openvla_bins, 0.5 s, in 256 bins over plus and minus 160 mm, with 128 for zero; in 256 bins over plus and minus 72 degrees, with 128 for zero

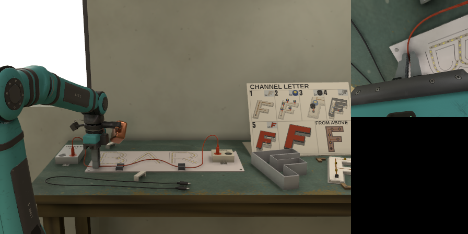R -282 169 1474, 0 97 24, 16 -24 96, 6. Camera 533, 0 -97 -24

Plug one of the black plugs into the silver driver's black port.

132 129 123 128 150 133 120
